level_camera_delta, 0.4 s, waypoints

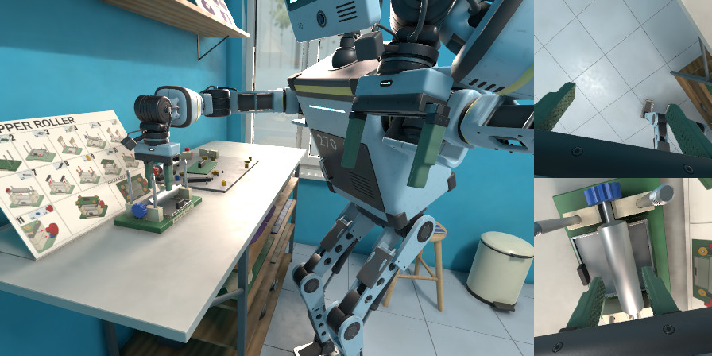R -289 284 748, 0 100 0, -97 0 26, 46. L 157 103 371, -14 98 -15, -41 8 91, 110. Base. Camera 370, 1 32 95, 100 -4 0

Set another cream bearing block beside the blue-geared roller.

R498408511499499500505 L500500501 B500500500
